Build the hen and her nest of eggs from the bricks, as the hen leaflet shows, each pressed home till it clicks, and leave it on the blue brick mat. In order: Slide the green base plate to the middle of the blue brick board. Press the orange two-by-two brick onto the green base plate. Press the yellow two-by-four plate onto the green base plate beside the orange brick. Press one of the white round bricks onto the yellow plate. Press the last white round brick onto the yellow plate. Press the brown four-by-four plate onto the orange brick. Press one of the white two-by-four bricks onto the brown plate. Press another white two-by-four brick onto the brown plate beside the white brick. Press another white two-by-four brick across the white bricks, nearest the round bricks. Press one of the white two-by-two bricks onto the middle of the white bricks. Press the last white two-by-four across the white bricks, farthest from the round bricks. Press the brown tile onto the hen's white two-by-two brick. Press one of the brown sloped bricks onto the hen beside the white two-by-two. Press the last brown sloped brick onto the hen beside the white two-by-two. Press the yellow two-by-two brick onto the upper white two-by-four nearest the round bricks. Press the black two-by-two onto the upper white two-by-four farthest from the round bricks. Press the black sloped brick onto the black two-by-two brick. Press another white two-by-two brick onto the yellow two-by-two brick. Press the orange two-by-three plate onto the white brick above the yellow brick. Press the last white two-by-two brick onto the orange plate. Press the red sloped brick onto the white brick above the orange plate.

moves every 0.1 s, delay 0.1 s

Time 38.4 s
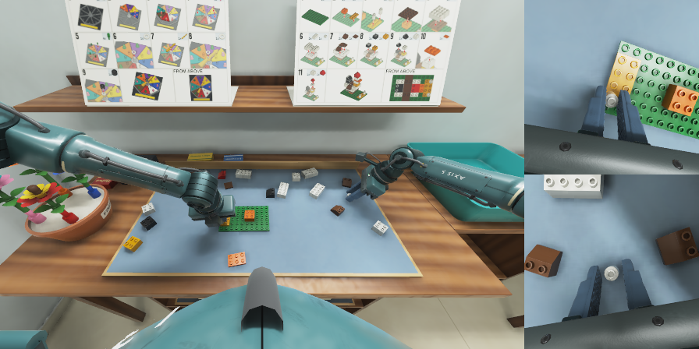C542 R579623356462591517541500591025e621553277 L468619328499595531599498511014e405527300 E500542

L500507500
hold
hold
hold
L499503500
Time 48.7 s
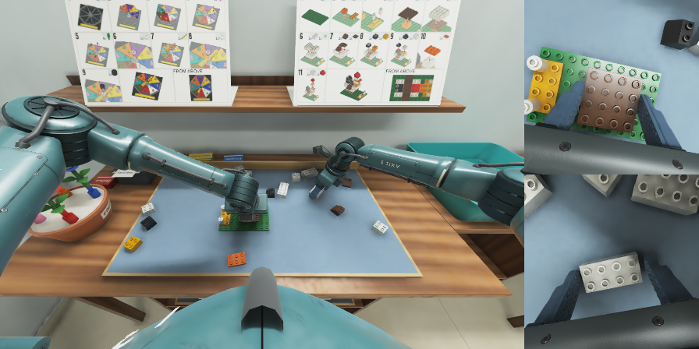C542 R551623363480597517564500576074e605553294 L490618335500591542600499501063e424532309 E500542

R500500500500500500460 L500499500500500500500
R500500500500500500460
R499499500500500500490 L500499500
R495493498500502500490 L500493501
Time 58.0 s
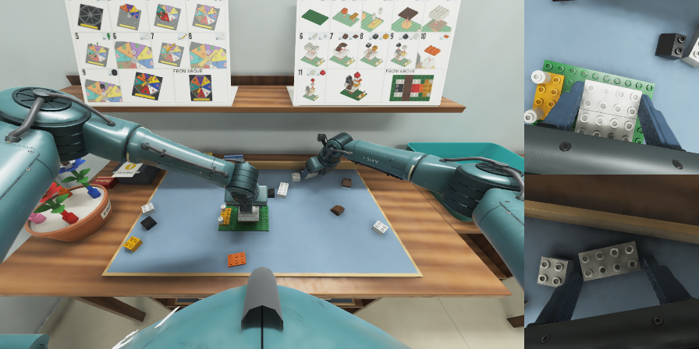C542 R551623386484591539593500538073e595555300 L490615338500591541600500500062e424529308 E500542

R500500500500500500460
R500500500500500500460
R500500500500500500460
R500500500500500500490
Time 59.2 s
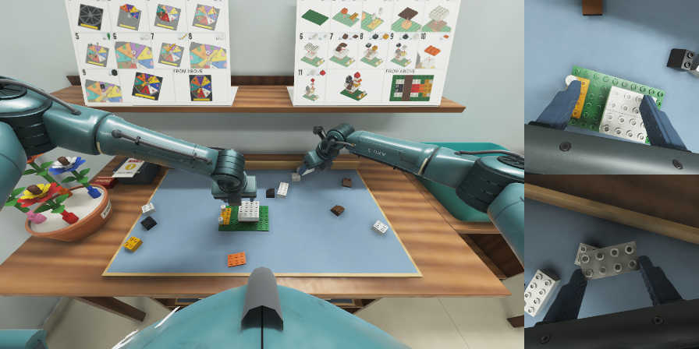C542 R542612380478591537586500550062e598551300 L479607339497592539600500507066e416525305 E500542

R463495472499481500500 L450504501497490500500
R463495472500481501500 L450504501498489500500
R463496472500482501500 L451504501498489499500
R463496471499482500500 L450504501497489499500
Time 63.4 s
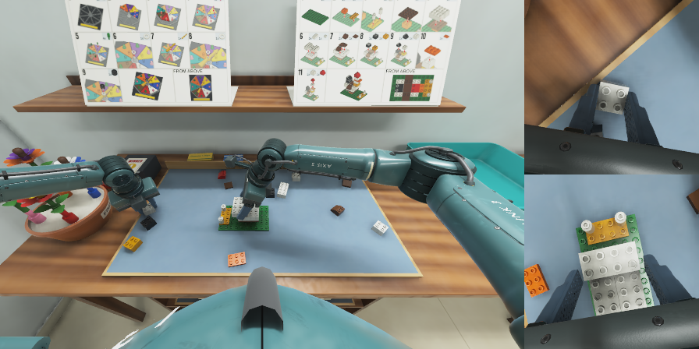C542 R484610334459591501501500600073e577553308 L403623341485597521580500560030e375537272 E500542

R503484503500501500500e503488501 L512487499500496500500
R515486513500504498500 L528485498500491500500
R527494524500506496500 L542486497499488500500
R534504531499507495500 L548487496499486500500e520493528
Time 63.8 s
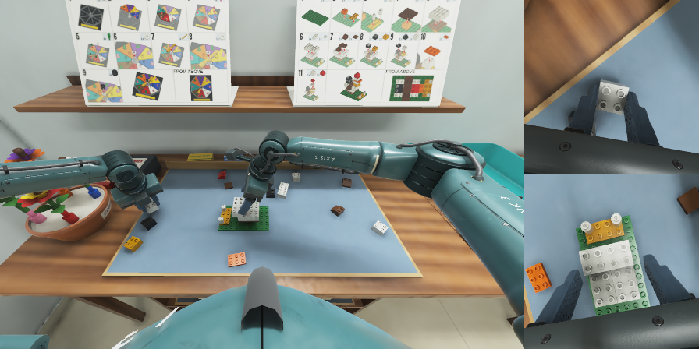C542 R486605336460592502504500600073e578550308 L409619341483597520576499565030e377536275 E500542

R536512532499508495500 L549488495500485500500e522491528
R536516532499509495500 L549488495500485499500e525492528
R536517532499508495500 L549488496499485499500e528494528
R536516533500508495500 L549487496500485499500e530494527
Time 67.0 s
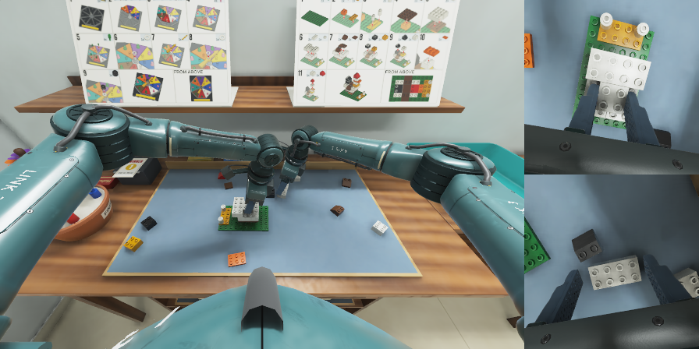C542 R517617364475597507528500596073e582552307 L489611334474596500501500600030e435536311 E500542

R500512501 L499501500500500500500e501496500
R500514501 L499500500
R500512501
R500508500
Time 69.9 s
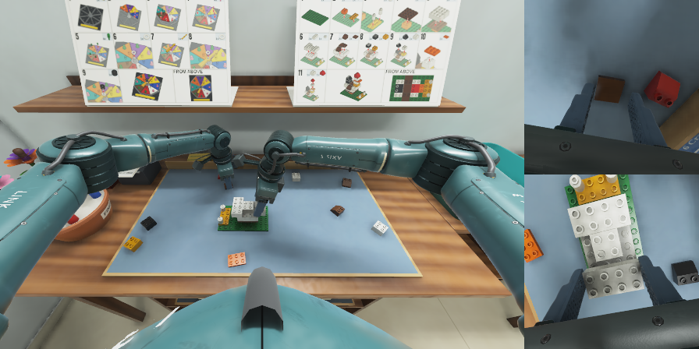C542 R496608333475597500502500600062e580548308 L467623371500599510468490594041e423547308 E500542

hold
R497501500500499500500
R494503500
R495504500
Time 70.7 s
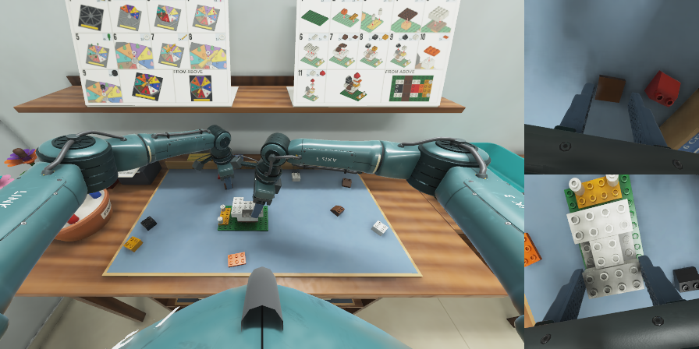C542 R494610334474597500501500600062e578549308 L467622371500599510468490594041e423547309 E500542

R498512500499500500500
hold
hold
hold
R500505500 L499503501498500500500
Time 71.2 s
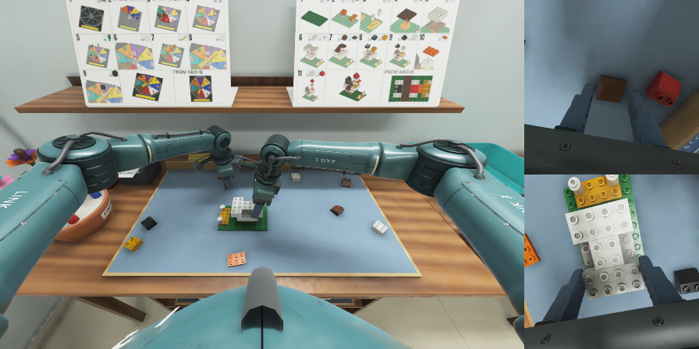C542 R494611334474597500501501600062e578550309 L467623371500599511468490594041e423547309 E500542

R501500500500500500500 L499504501497500500500
R501499500 L500506500495500500500
L500507499494500500500
L500506499495500500500
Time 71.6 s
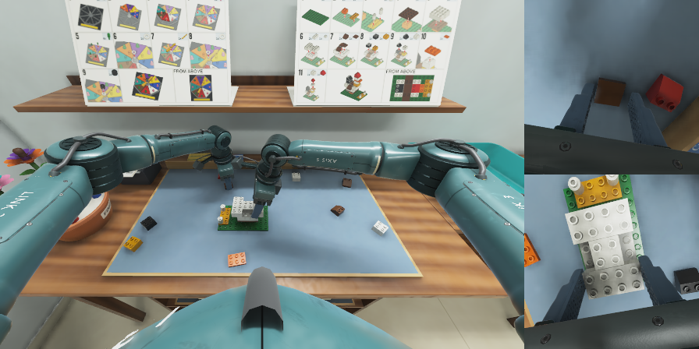C542 R494610334474597500501501600062e579549308 L467624371500600506468494595041e425549309 E500542

L500504500497500500500
L500502500498500500500
hold
hold
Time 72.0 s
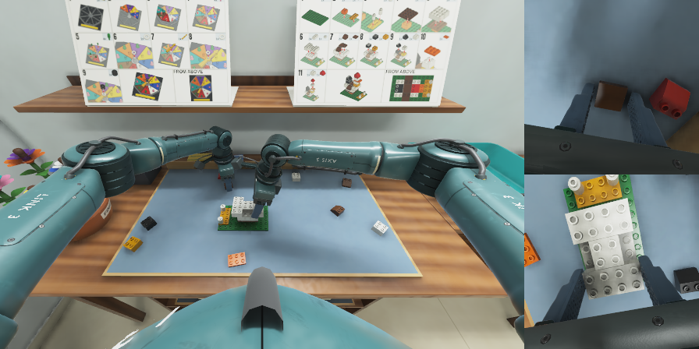C542 R494610334474597500501501600062e578549308 L467626371500600500468500595041e429551309 E500542

R500500500500500500511 L500501500500500500460
hold
R500500500
hold
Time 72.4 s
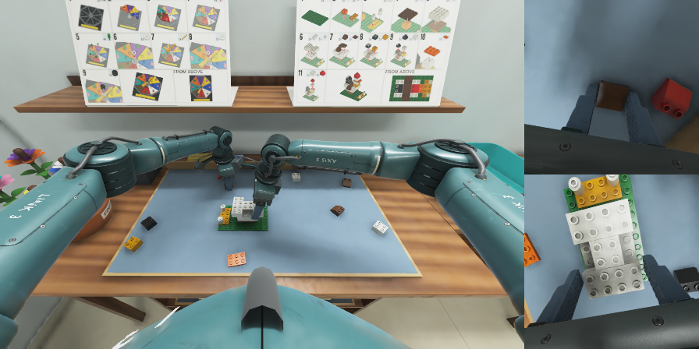C542 R494610334474597500501500600073e578549308 L467626371500600499469501595031e429551310 E500542

R500499500 L500499501501500500500
R501491500 L499492501503500500500
R504483501500501500500 L500483500505500500500e486485499
R517484503500507498500 L501469499509500500500e478475497
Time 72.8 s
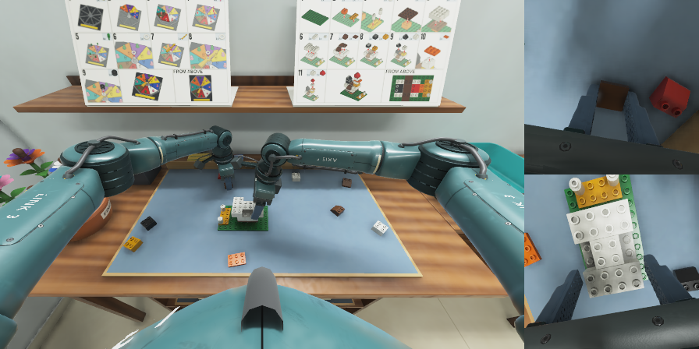C542 R494609334474597500501501600073e579548308 L467625371500600501469499595031e427550309 E500542

R532490505500513496469 L503459496511501500500e473470495
R540499505499515496500 L509461485508504500500
R542506505499516496500e527494489 L515469474503507500500
R543509506499517495500 L521481465498509500500
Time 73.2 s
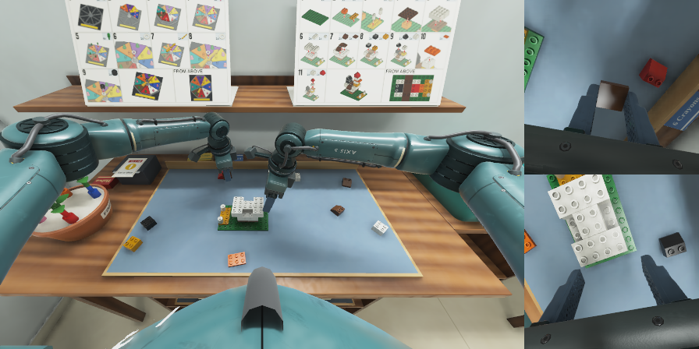C542 R506604336479598503517500599064e587545306 L469609368500599515471485595031e418538307 E500542

R543509506499516495500 L524492459494510500500
R543509506498516496500 L525497458493511501500
R543510506498517496500 L525497457492511501500e507493502
R542509506498517495500 L525497458492510502500
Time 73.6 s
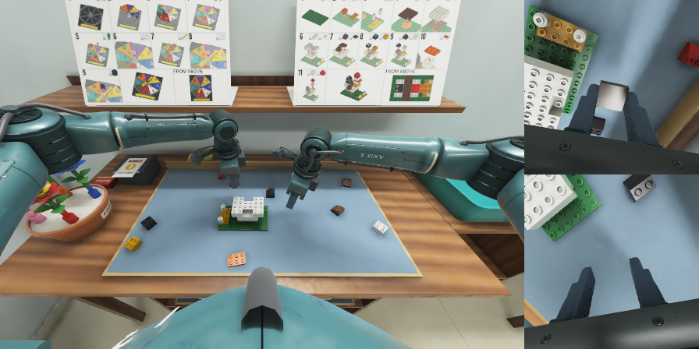C542 R523608338486599506538500592042e598544300 L477604353502599511484490598031e415534306 E500542

R543509506497516495500 L524498460493510502500
R543510506497516496500 L517503472495507501500
R543510506497517496500 L509509485497503500500
R542509506497516496500 L503509495499501500500
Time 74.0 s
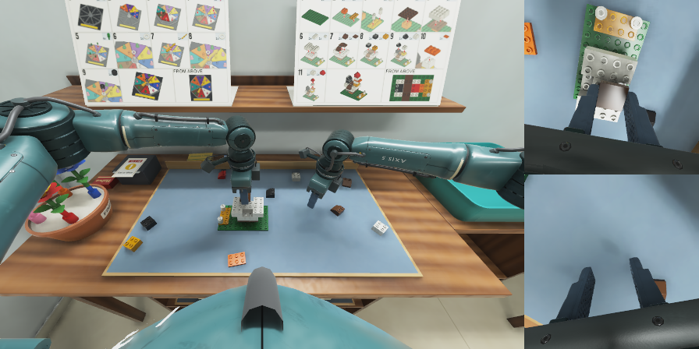C542 R544612341494600504563500578042e606544294 L488603335500600500500500600031e420533308 E500542

R540508506497515497500 L501506499
R530509504498512498500 L500502500
R518509502499507498500
R508506501500503499500
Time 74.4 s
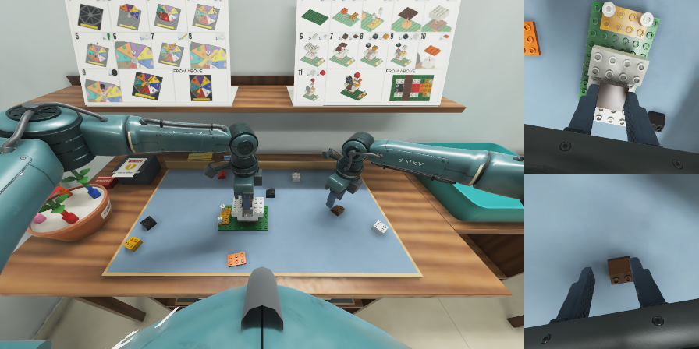C542 R561616343499600500579500562042e611546290 L489606333500600499501501600031e420534308 E500542

hold
hold
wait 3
R499499500
hold
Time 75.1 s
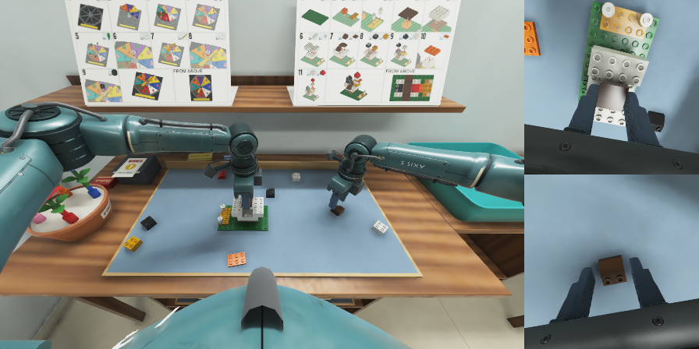C542 R563618344500600500580500560042e612546289 L489606334500600499501501600031e420534308 E500542

hold
hold
L501501500
L502503500500501500500
L501504499
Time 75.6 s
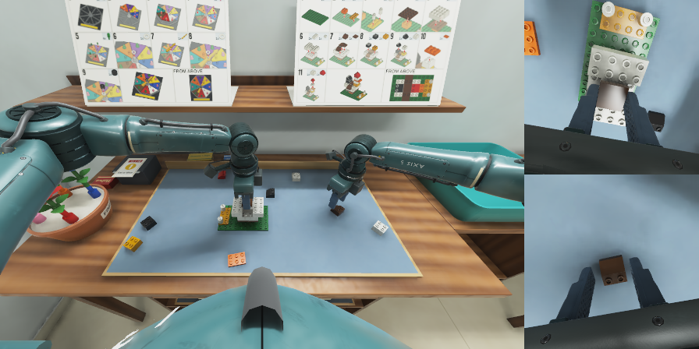C542 R562617344500600500580500560042e612546289 L489606334500600499501501600031e420534308 E500542

L500505499
L500509500
L500513500
L500512500499500500500
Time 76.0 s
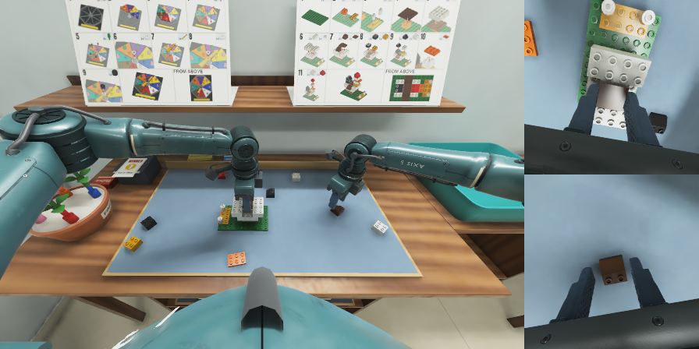C542 R562617344500600500580500560042e612546289 L489608334500600499501501600031e421536308 E500542

hold
hold
R500501501
hold
R500502501
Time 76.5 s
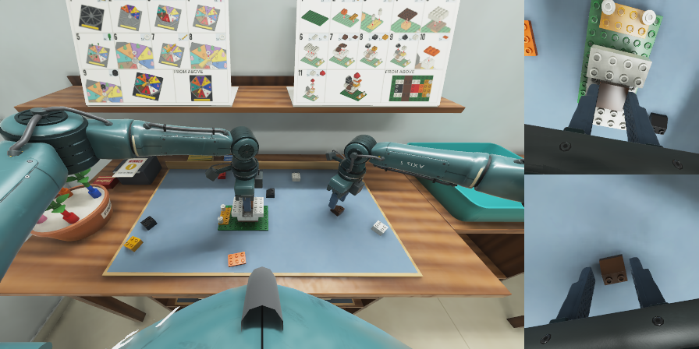C542 R563617344500600500580500560042e612546290 L489608334500600499501501600031e421536309 E500542

R500508501 L499505499500500500500
R500515500e498501502 L500501499
R500517500e497504502 L500500499
R500515500500500500500e497506502
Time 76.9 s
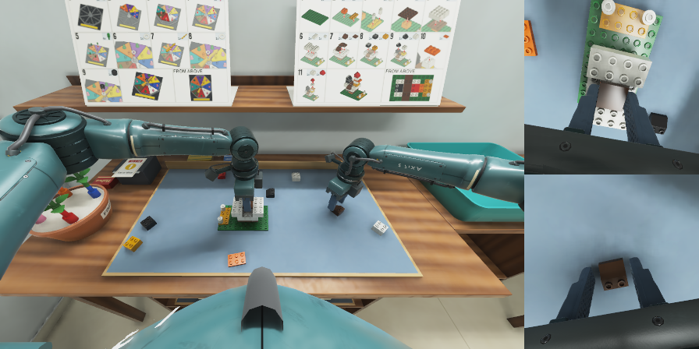C542 R562621343500600500580500560042e611547290 L489608333500600499501501600031e421536308 E500542

R500510499
R500504500
hold
R500501500500500500460 L500500500500500500510
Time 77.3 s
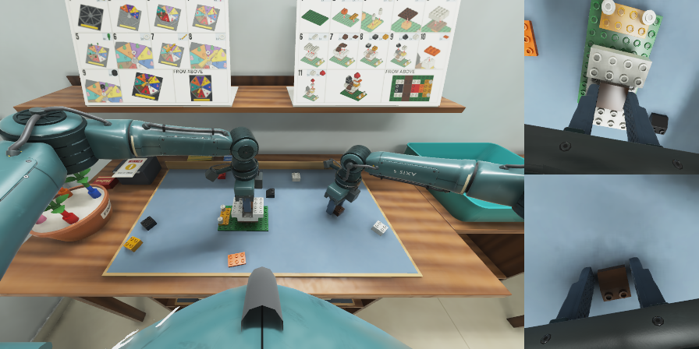C542 R562625343500600500580500560042e611549290 L489608333500600499501501600031e421536308 E500542

R500501500500500500460
R500501500500500500460
R501501501
L500498501
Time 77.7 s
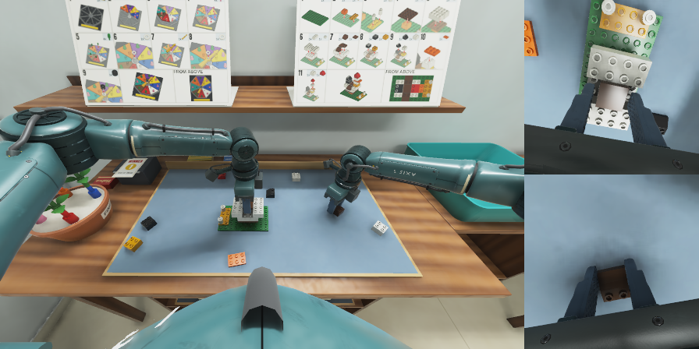C542 R562626343500600500580500560031e611549290 L489608333500600499501501600041e421536308 E500542

L499490501
L498483503500498500500
L495486509500491498500
L491493516500485496500
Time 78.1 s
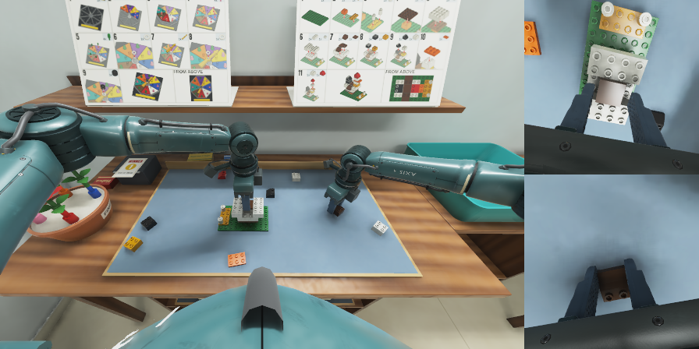C542 R562626343500600500580500560031e611549290 L489604334500600499500501600041e420534308 E500542

L488500519500483496500e491500497
L488503519501483496500
L489504519501483496500
L489505519501483496500
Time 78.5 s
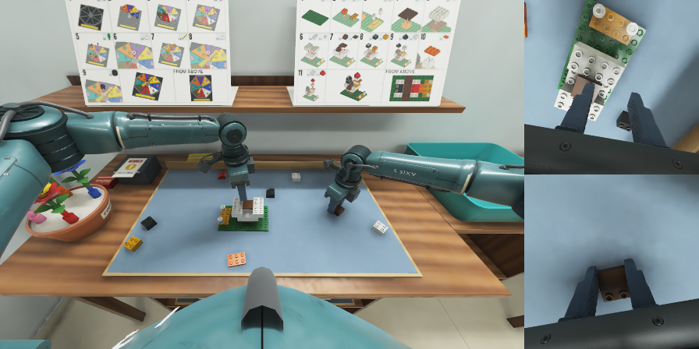C542 R562625343500600500580500560031e611549290 L485603340505600500479501598041e416534306 E500542

L488505519502483497500
R499499500 L489505518502483497500
R496493501500501499500 L489505518502483497500
R489487502500502499500 L488504519502483497500
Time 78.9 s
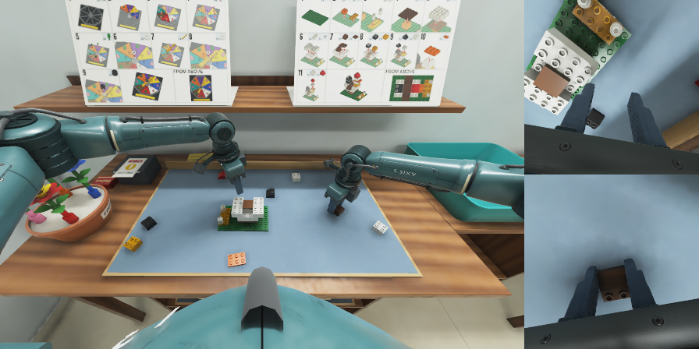C542 R562625343500600500580500560031e611549290 L479605350510599505451501587041e413537305 E500542

R473484503500505500500 L488504519503483497500e496499498
R460485504500508500500 L489504519503483497500
R453485505500509500500 L488504519503483497500
R452485505500509501500 L488505518503483497500
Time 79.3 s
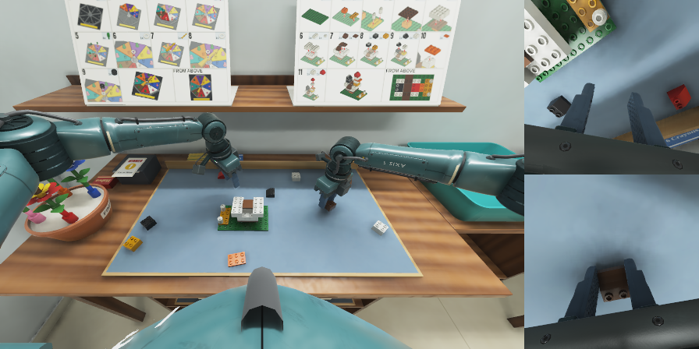C542 R552619345501600500584500554031e605547295 L474606358513598512430501572041e411537304 E500542

R453486505500509501500 L488504518504483497500
R454486505500509500500e467493518 L489504519504483498500
R453485505500509500500e463492518 L489504519503483498500
R453485506500509500500 L489505518503483498500
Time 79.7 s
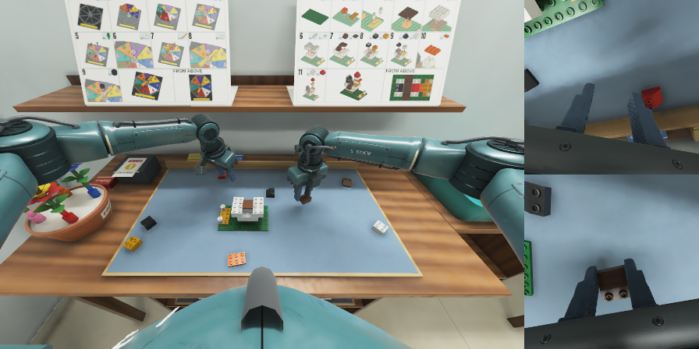C542 R531613347500600499591500541031e591545304 L469609366513597520414501551041e410539304 E500542

R453486505500510500500 L489505518504483499500
R453485505501510500500 L489504519504483499500
R453486506501509501500 L488504519504483499500
R453488505500509501500 L488504518504483499500
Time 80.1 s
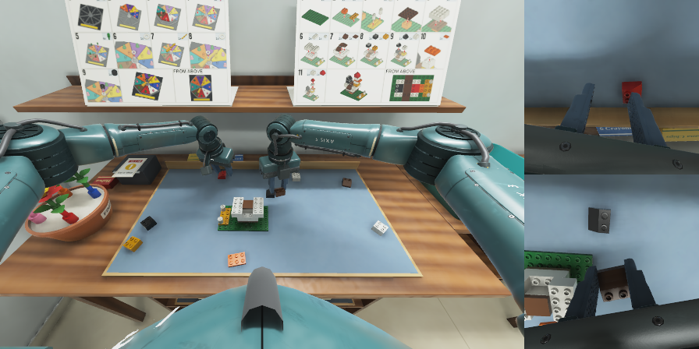C542 R512607349500600499596500529031e573543310 L465611373509596527404501530041e411540305 E500542

R456497504500508500500 L489505518504483500500
R462507504501507500500 L490506517504485500500
R477516503 L493511512503489500500e508504503
R492518501500502501500 L496516506502494500500e506506502
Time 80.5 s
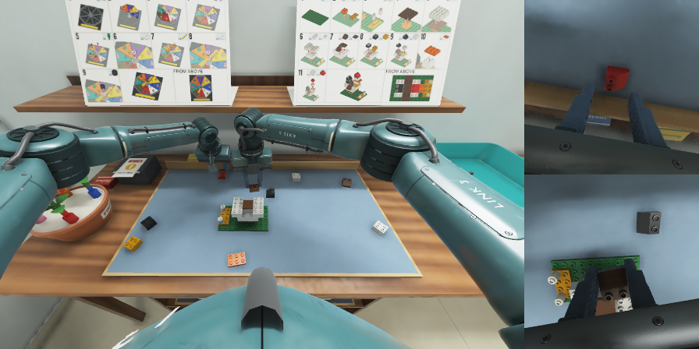C542 R491605351500600499599500515031e554543312 L459613383501594534400501501041e414542306 E500542

R500513501 L498511503e503504501
R501506501500500500500
R500502500
hold
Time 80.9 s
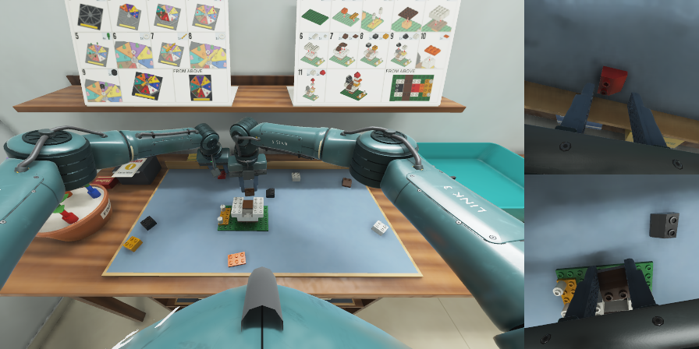C542 R489610351500600499599501513031e551546311 L458618384499593536400501496041e416544307 E500542

hold
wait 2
R501500500
hold
hold
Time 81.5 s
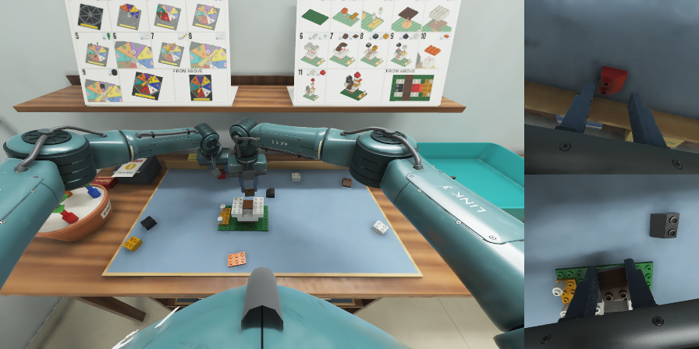C542 R489610351500600499599500513031e551546311 L458617384499593536400501496041e416544307 E500542

hold
R500501497
R500502494
R498502493
R497501494500501500500
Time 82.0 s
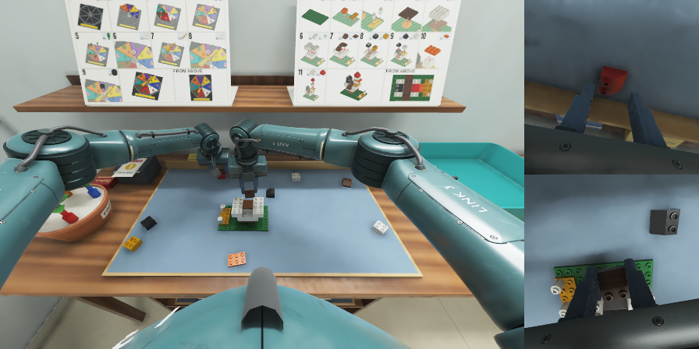C542 R489610350500600499599500513031e552546311 L458617384499593536400501496041e416544307 E500542

R498501496500507500500
R501500497500511500500
R502500495500509501500
R502500494500505500500
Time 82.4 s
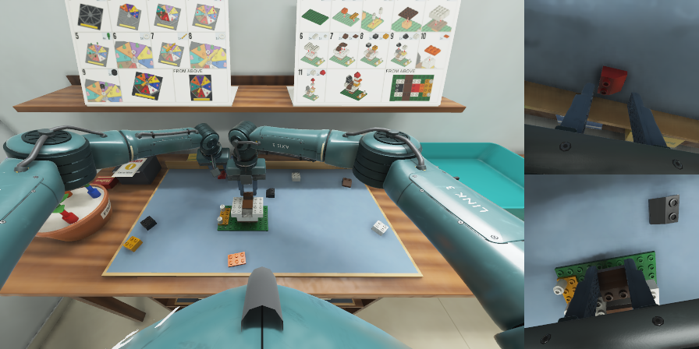C542 R488611348500600499600500503031e553546311 L458617384499593536400501496041e416544307 E500542

R501500493499502500500
R500499493
hold
R500500499
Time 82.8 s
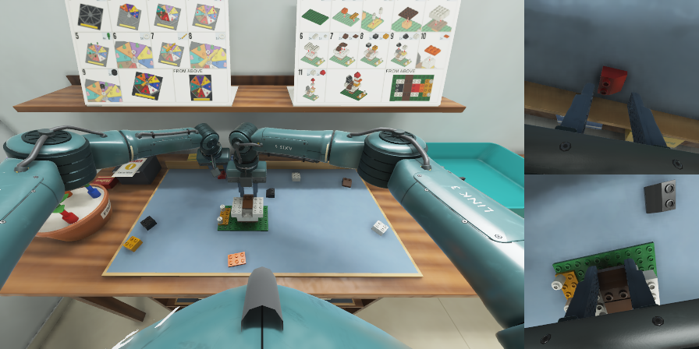C542 R489611345499600499600501500031e555546311 L458618384499593536400501496041e416544307 E500542

hold
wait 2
L501504500498500500500
R500501499 L501508499497500500500
R500502499 L501512499495501500500
